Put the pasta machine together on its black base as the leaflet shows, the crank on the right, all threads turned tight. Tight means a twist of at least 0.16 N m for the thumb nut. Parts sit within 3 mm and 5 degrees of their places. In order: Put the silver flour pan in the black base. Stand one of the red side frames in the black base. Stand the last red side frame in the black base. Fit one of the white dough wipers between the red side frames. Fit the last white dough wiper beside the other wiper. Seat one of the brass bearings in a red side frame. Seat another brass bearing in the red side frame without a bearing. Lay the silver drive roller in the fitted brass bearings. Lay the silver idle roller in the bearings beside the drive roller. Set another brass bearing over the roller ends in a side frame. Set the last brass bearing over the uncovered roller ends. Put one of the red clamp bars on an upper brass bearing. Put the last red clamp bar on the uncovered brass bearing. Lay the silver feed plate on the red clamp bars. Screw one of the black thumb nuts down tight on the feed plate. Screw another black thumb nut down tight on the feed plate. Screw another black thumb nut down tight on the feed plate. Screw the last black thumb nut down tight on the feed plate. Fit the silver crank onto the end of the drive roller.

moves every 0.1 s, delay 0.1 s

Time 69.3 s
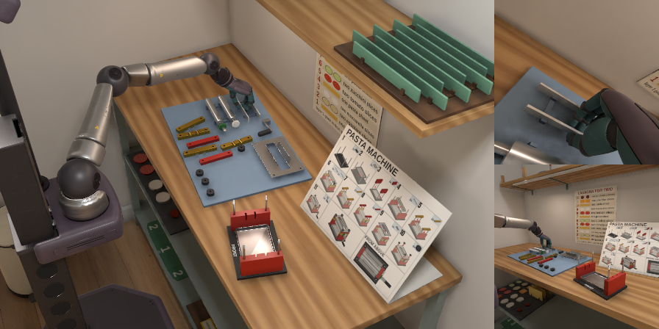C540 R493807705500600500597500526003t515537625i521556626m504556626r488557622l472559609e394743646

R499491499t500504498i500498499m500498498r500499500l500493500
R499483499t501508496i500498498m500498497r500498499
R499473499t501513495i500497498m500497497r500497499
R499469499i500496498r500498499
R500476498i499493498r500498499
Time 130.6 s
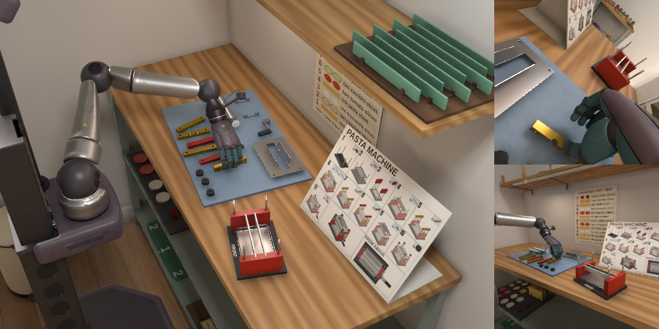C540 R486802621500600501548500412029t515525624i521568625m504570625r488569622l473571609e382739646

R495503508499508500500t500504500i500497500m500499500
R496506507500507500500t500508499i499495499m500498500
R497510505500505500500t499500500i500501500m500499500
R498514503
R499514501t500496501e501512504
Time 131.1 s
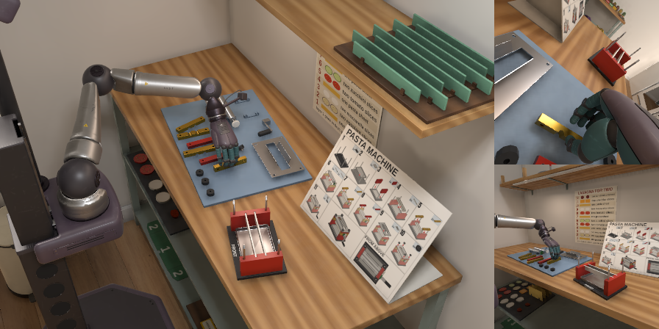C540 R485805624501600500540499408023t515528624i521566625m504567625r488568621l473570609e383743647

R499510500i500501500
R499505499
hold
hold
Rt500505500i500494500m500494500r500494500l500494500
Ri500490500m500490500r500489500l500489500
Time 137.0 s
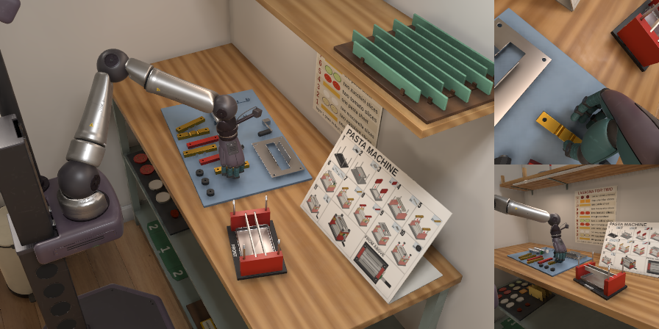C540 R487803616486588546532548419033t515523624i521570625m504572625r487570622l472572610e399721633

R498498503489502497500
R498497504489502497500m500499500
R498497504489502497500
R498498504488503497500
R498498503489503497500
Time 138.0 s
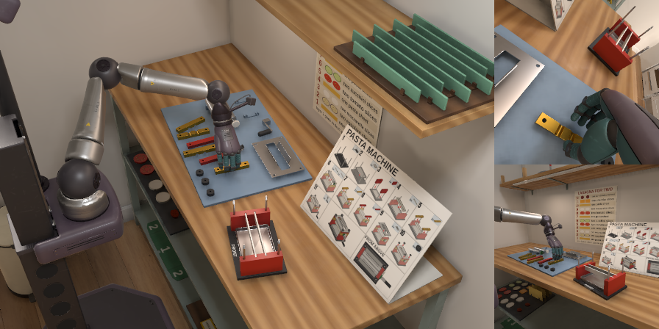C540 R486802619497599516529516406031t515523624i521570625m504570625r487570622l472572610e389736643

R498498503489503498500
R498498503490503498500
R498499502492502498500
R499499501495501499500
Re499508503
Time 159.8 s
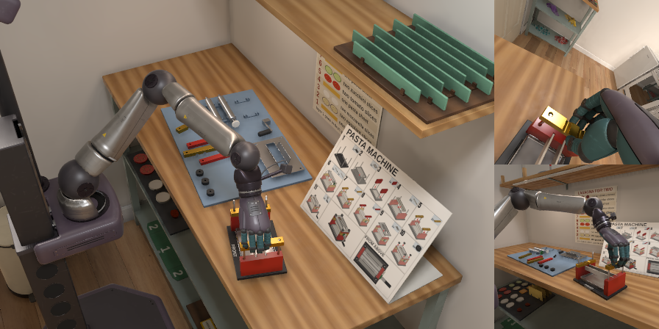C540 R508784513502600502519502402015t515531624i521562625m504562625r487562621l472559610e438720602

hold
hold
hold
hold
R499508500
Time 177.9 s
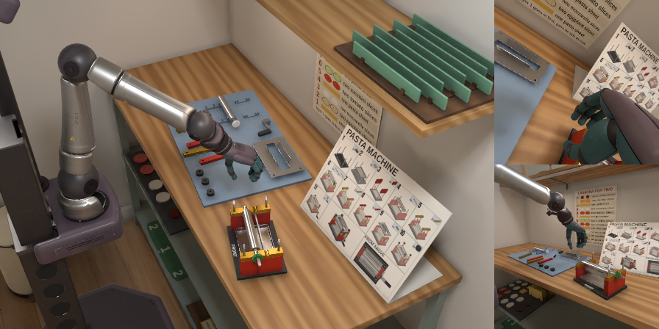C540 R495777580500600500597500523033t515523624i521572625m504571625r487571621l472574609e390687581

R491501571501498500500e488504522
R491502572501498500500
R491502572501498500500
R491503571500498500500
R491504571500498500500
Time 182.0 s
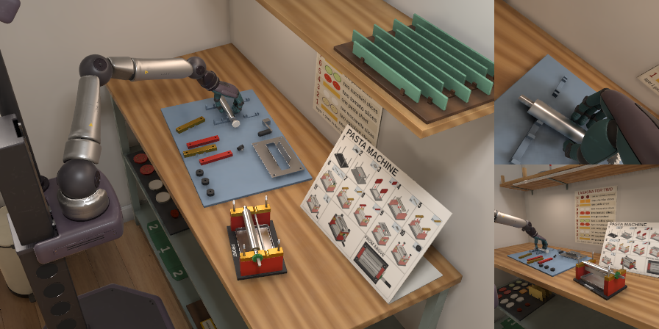C540 R481807699501600500594499534033t515523624i521572625m504571625r487571621l472574609e383730641

Rt500502500i500496500m500496500r500497500
Rt500504499i500497499r500495500l500492500
Rt501514497i500491498m500495499r500494500
Rt502523493i500487496m500493497r501497499
R499494498t502525491i499488496r501496499
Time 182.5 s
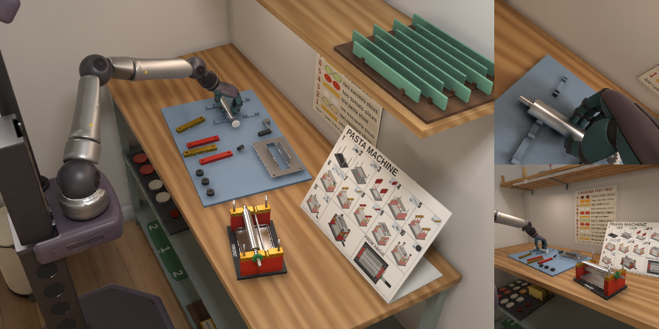C540 R481807699501600500594500534021t515528624i521563625m504564625r487563622l472562609e383730641

R499486498t502525491i499488496m500494498
R500476498i499487496r500496499
R500469499r500495498e497493496
R500470499t501523492
R499479499
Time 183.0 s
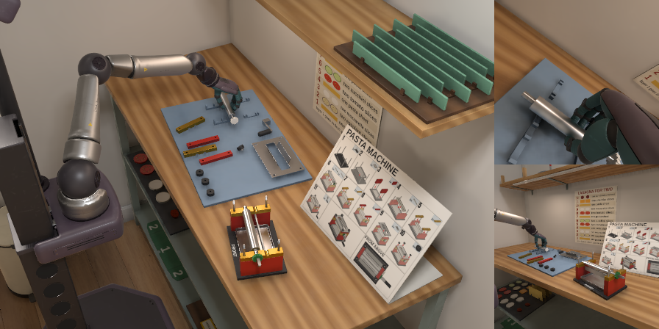C540 R481802699501600500594500534019t516530624i520564625m504564625r487563622l472561609e383728640

hold
hold
hold
R498495488500500501500
R496492476
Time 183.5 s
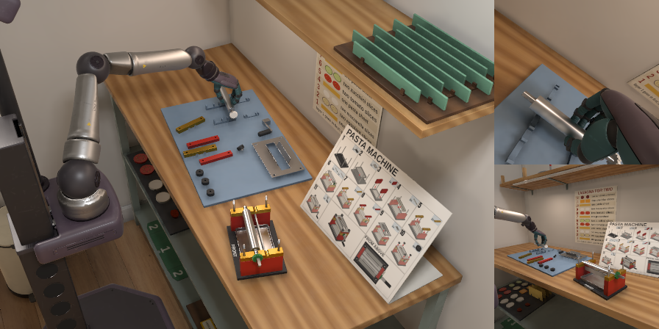C540 R481797698500600500594500534019t516530624i520564625m504564625r487562621l472561609e382726639

R493488458500501502500
R491485445500501502500
R490483435499501503500t499523492i500485495r501497499
R488482432499501503500e487461465
R488481430499501503500e488463463
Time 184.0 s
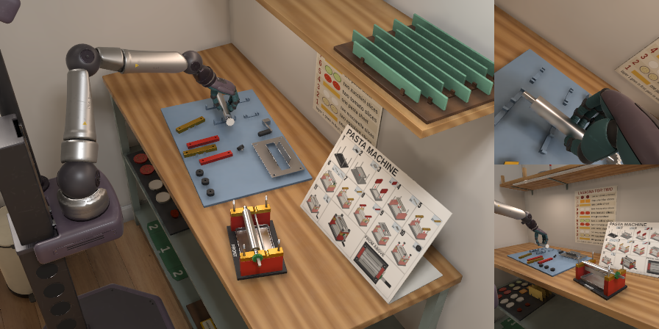C540 R478791677497600499594503533019t516530624i521564625m504564625r488563621l472561609e378712628

R488482430499501503500
R489482430500501503500
R488482430500501503500
R489482430500501503500
R488482431499501503500
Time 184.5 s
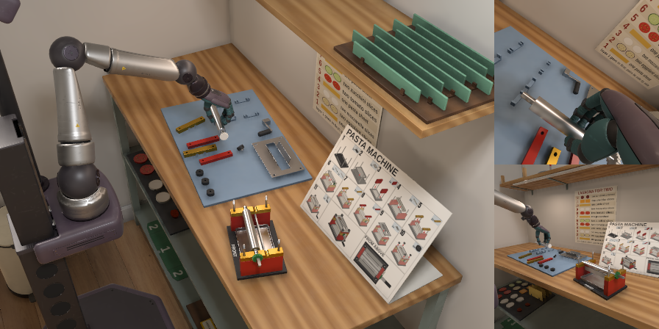C540 R473785652494600500595506531019t516530624i521564625m504564625r488563621l472561609e375700613

R490482430499501504500e493477452
R492483430499501504500e494480451
R496484429499501504500
R500485429499501503500
R504486429499501503500
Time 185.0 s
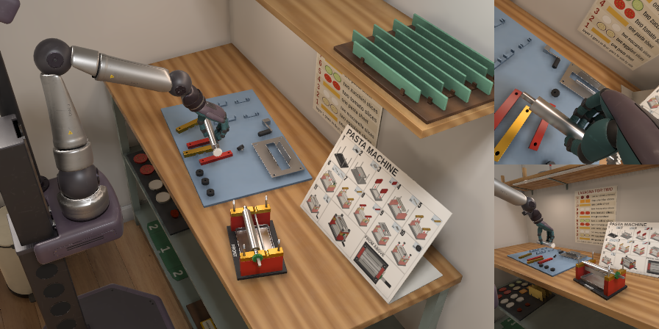C540 R471778620489599499595511530019t516530624i521564625m504564625r488563621l472561609e373688588

R508488430499501503500
R512490432499501504500
R516492434t498523492e514496474
R517493443500501503500e514498492
R516495453500501502500e514501511
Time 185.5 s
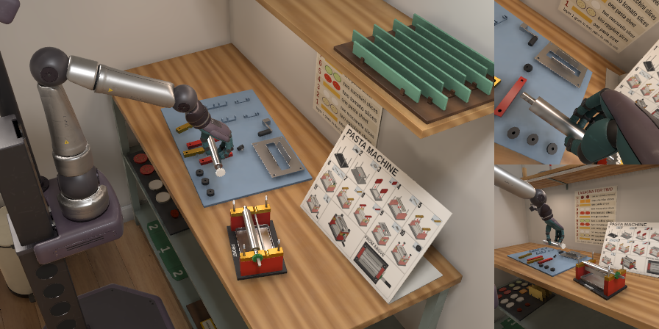C540 R476774593484599498595516528019t515529624i521564625m504564625r488563622l472561609e377685573

R515496463500501502500e516503523
R515498466e519505529
R520498460499501502500e530508537
R526498451499501502500e543512536
R533499444500501502500e556515530
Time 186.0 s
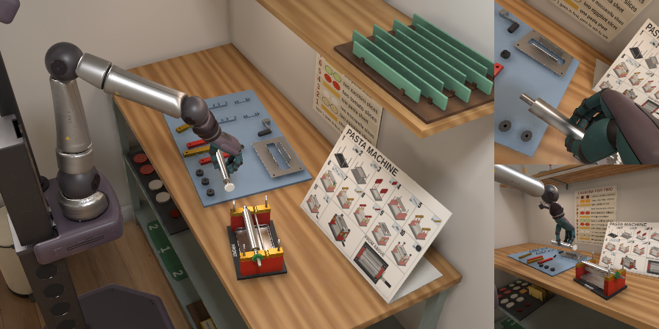C540 R483773577481598498594519527019t515529624i521564625m504564625r488563622l472561609e387688585

R537500440500501503500e563517515
R539500438
R539500437500502503500
R538500437
R538502438500502503500
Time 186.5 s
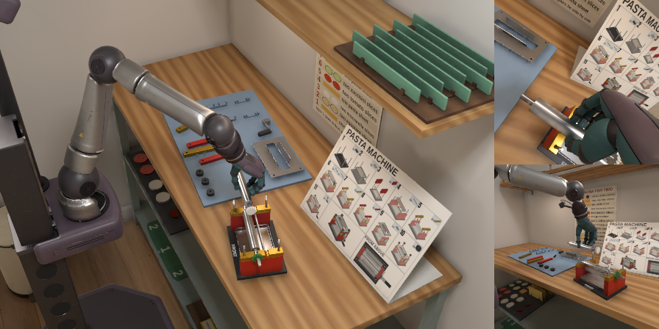C540 R499774552477597498594523526019t515529624i521564625m504564625r488563622l472561609e413696588

R535512443
R530526451500501502500e555531478
R521536465
R511537480
R504527492
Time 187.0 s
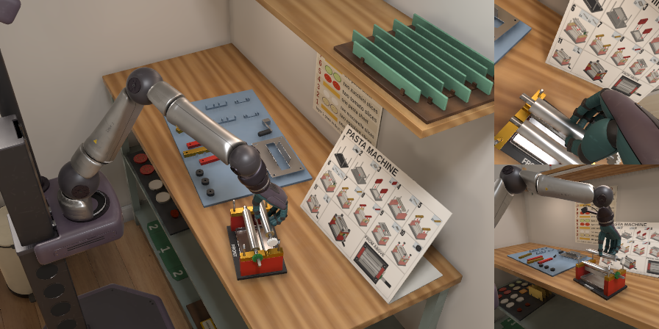C540 R512784534474597498593526525019t515529624i521564625m504564625r488563622l472561609e434707580

hold
hold
hold
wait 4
R498499501
hold
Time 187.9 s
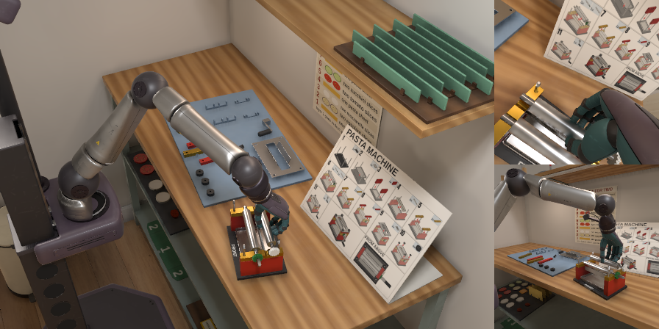C540 R512788534474597498594525525019t515529624i521564625m504564625r488563622l472561609e435708580

hold
R499498500
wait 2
R499499500499501500500
R499500500499502500500
R499501501498503500500
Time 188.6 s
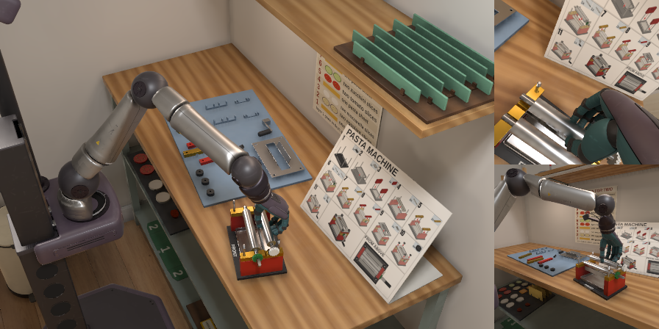C540 R512788534475597498594525524019t515529624i521564625m504564625r488563622l472561609e435707580

R499501501498503500500t500523492
R499502501498503500500
R499504500498503500500
R499507500
R499508501
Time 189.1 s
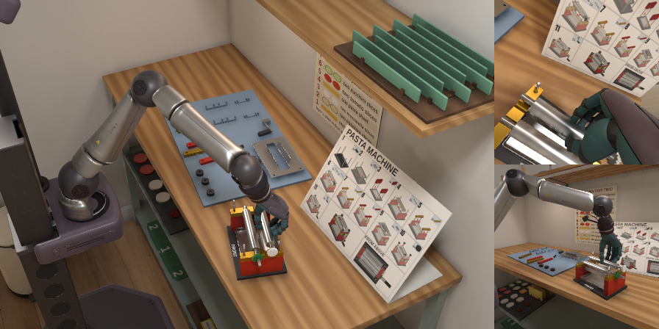C540 R511790534474597496595526519019t515529624i521564625m504564625r488563622l472561609e435708582

R500506501
hold
R499500500
hold
hold
hold
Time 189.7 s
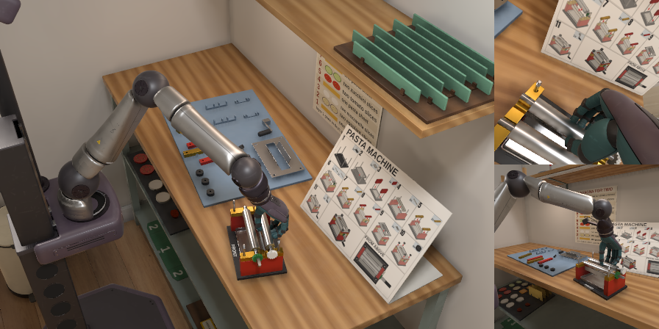C540 R512792534474597496595526519019t515529624i521564625m504564625r488563622l472561609e435708582

hold
R499500500
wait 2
Rt500512497i500493498m500497499r500498499
R500500500t500501500i500500501m500500501r500500501
R500499500t500498500i500502500m500502500r500502500l500502500
R500498500t500497500i500504500m500504500r500504500l500505500
R499493499t500497499i500504499m500505499r500505499l500505500
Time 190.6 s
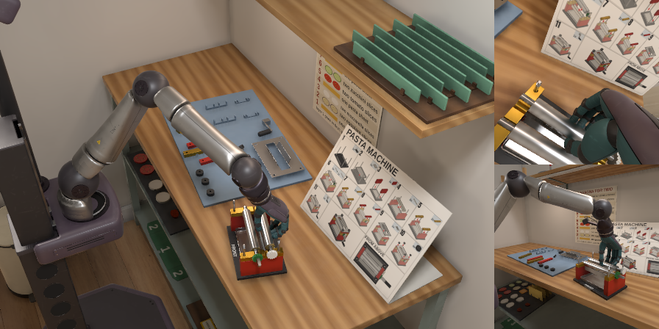C540 R512792534474597496595526519025t515526624i521566625m504566625r488565622l472563609e436708582

R497490499
R493489498t500498500i500502500m500502500r500503500l500507500
R490493499
R488496498
R489498498
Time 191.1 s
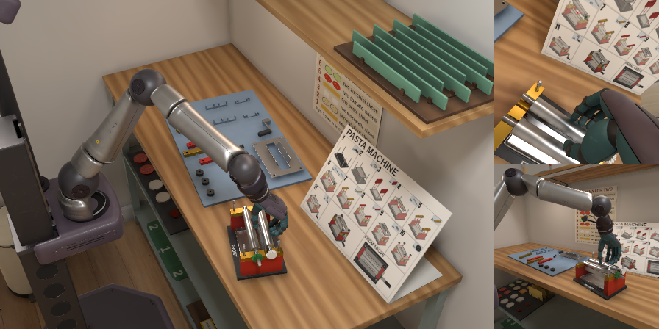C540 R510789534474597496595526519031t515523624i521570625m504570625r488570621l472572609e433706582

R491499498
hold
hold
R499499500
hold
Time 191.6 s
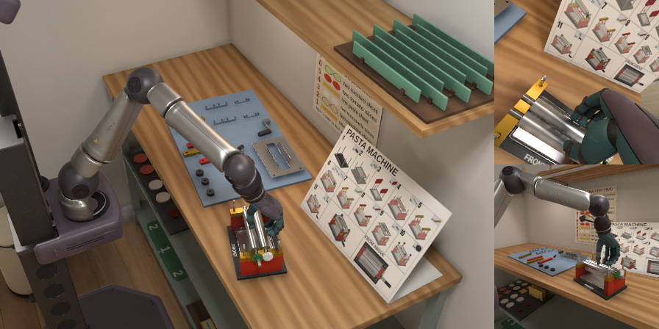C540 R508789533474597496595526519031t515523624i521570625m504570625r488570621l472572609e432705582

hold
hold
R499488501e499499503
R497478505500499500500e493495506
R490472522500498499500e478487513
R482476542500496498500e463480519
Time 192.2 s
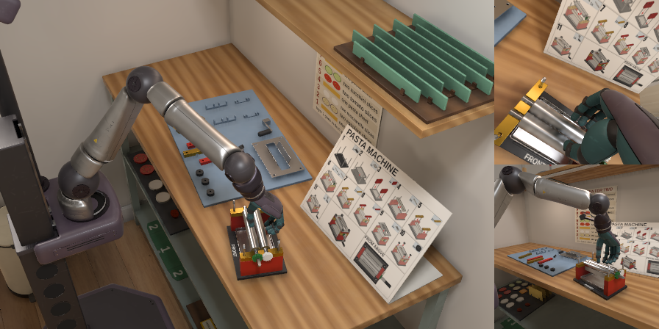C540 R507785534474597496595526519031t515523624i521570625m504570625r488570621l472572609e430704584

R475484558501495497500e452476522
R472491566501494497500e447477520
R471496567501493497500e446479516
R471498568501493497500e446481511
R471499568501493497500e447483506
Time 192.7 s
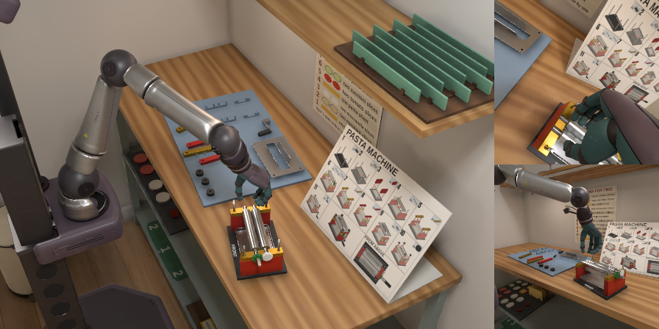C540 R498779558479598495594522527031t515523624i521570625m504570625r488570621l472572609e408695591

R471500568501494497500e449485501
R471501568501494497500e453488497
R472502568501493497500e457490494
R472504568502493497500e462492493
R472505568502493497500e467494493
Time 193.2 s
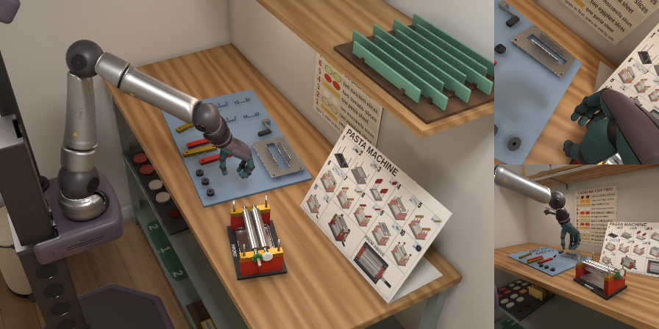C540 R486780587484599494592517536031t515523624i521570625m504570625r488570621l472572609e389689590

R471507567502494497500e471497496
R471508567501494496500e475499501
R471510567502494496500e478501506
R472510567502493497500
R472512567502493497500
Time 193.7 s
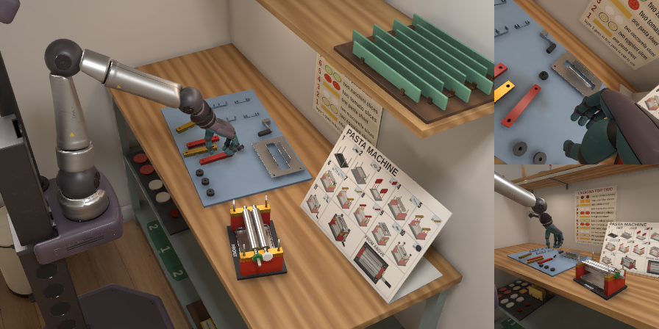C540 R474783615489599495589512544031t515523624i521570625m504570625r488570621l472572609e378689591

R472513566502493497500
R472515566502494497500
R472515565502494497500e485512527
R472515565502494497500e485514530
R472515565502493497500e485516531
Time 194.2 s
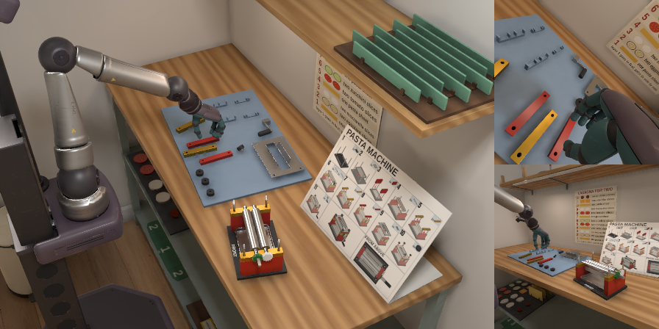C540 R463789642494600496585507552031t515523624i521570625m504570625r488570621l472572609e372693600

R472515566502493497500
R473516565503494497500
R473517564503494497500
R474519560503494497500
R480522547
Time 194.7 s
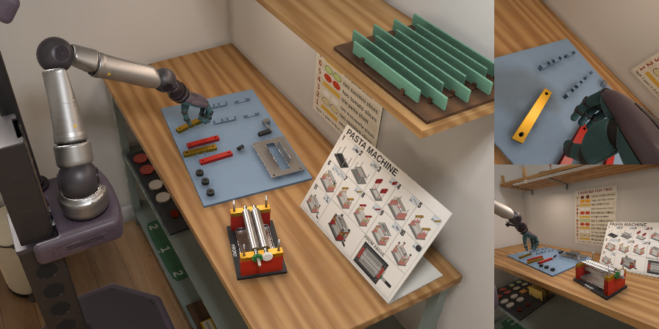C540 R452796670498600499580502560031t515523624i521570625m504570625r488570621l472572609e366701613

R487524531501497499500
R494518515
R497509505501499500500
hold
hold
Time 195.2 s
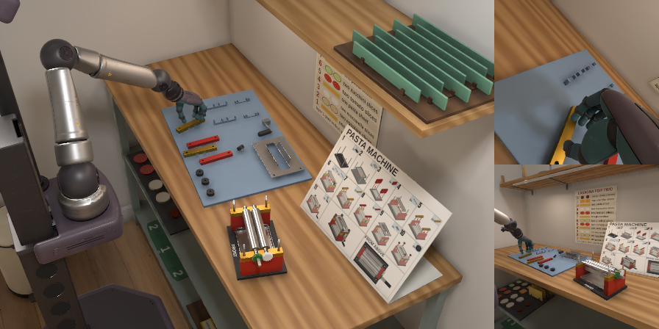C540 R447804681500600500578500563031t515523624i521570625m504570625r488570621l472572609e366704618

hold
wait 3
R501499498
hold
hold
hold
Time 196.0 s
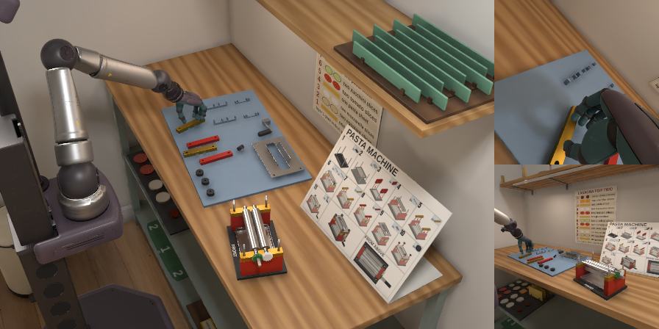C540 R447804681500600500578500563031t515523624i521570625m504570625r488570621l472572609e367704618

Ri500501500
Rt500493501i500510500m500504500r500501500
Rt499474501i500530497m500518500r500511501l500505500
Rt499457494i500547489m500537496r499529498l499516499
Rt500455486i500543485m500550486r500547489l497537489
Rt499467483m500536486r500543485l494543477
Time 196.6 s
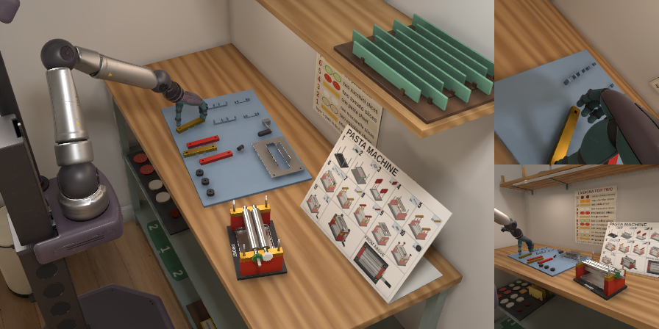C540 R447804681500600500578500563096t514489623i521610619m504599624r487591621l471585609e367704618

Rt500483488i500513491r501527488l498529480
Rt501493493m500509494r500513492l502513489
Rr500506496l502506493
R500500499t501502502i500494505m500496504r500496504l502498503
R500507499t500511509i500489510m501489509r500490509l502495506
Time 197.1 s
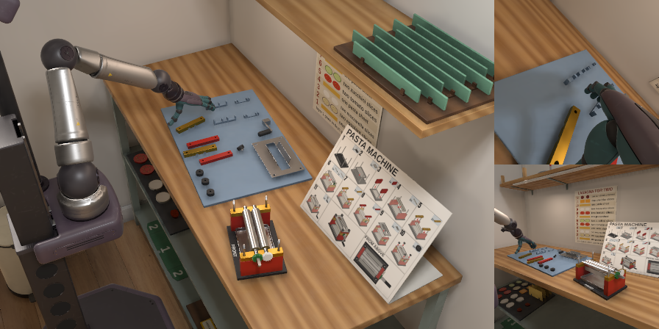C540 R447804681500600500578500563096t515465608i521628609m503628610r487629607l470622587e367704618

R500514499t500507506i500498501m501498500r500494504l501497503
R500520499t500501501i500496503m500496503r500495503l501496504e505507509
R500520499t500500499i500496503m500496503r500497502l500498502e505507509
R500514499t500501501i500495504m500496504e503505507
Rt500503502m500498502e502502503
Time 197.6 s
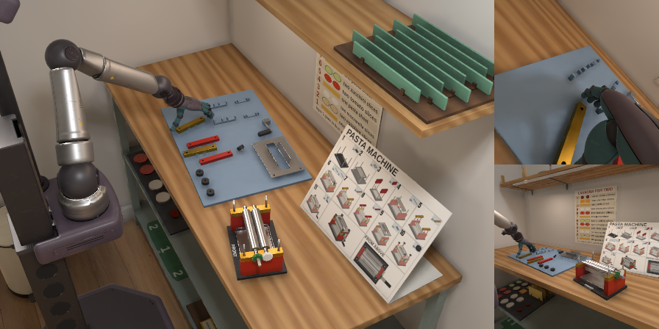C540 R448810681500600500578500563096t515471613i521619617m504619618r488619614l472616594e369706621

hold
Rt500502501m500499500
Rt500502501i500497501m500498500
Ri499500500m500500499
Rt500507505i500490507m500490507r500489507l500490508
Rt500507505i500497502m500501500r500494504l500494505
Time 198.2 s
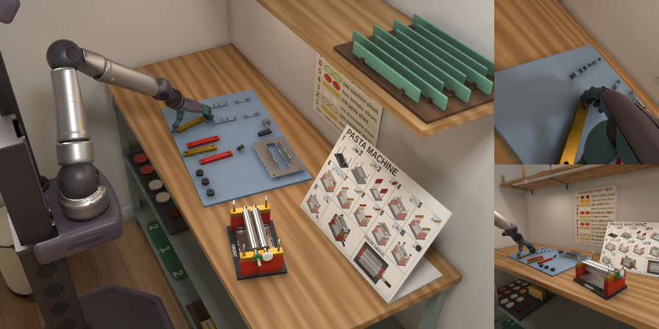C540 R448811681500600500578500563096t515477617i521616619m504616620r488616616l472613596e369706621

Rt500506503i500496501m500498501r500494503l500494504
Rt500510502i500495500m500497500r500497501l500497502
R499496498
R499488499t501512504i500491503m500494503r500495502l500498501
R499478499t500511504i500491504m500493503
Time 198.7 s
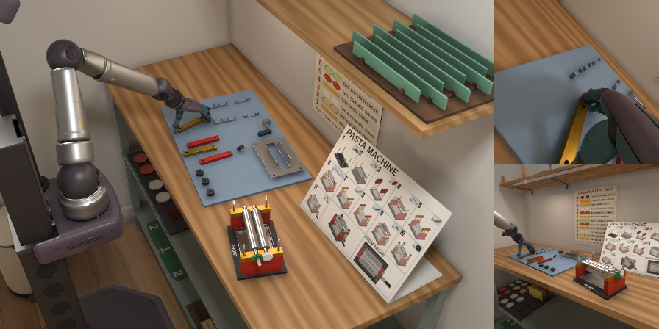C540 R448810681500600500578500563096t515484620i521612620m504612622r488608621l472604602e369706621

R500469499t500511504i500489504m500495502
R500470498t500513504l499502499
R500479499
hold
hold
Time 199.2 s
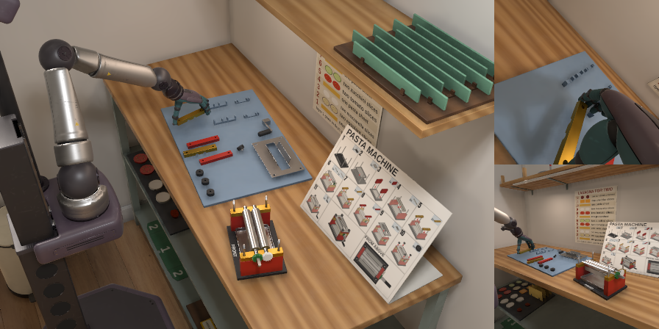C540 R447801681500600500578500563096t515484621i522611621m504611623r488605621l472603603e365704618

hold
Ri499488504
R500498496500501499500
R504494488
R508490477500503500500
R515482462500504500500
R520476450500506500500
